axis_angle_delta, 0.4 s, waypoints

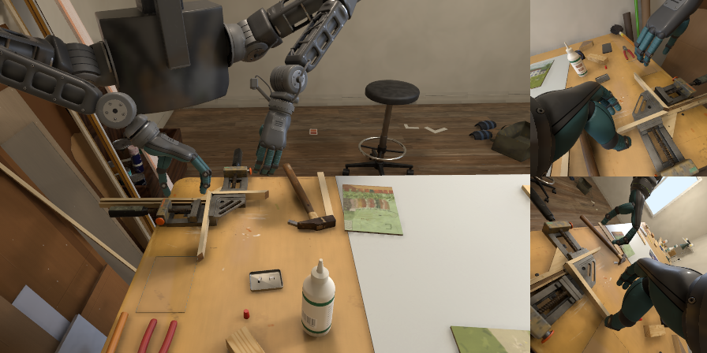R 415 -102 1046, 24 -7 -97, 26 96 0, 65, tips 15 7 124, 21 87 125, 4 87 125, -12 87 122. L 368 110 1029, -28 -24 -93, -88 46 14, 55, tips 15 -12 124, 21 -82 125, 4 -82 125, -13 -82 122. Camera 1089 -215 1520, -75 35 -56, 45 89 -4

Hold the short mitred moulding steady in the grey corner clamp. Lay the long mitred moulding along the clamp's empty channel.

right position: 0.0 0.0 0.0; rotation: 0.93 0.29 -0.22 0.3; thumb: 0.0 0.0 0.0; index: 0.0 0.0 0.0; middle: 0.0 -0.1 0.0; ring: 0.0 0.0 0.0
left position: -0.5 0.9 2.1; rotation: 0.78 0.31 0.54 0.6; gripper: 5.6; thumb: 0.0 0.0 0.0; middle: 0.0 0.0 0.0; ring: 0.0 0.0 0.0
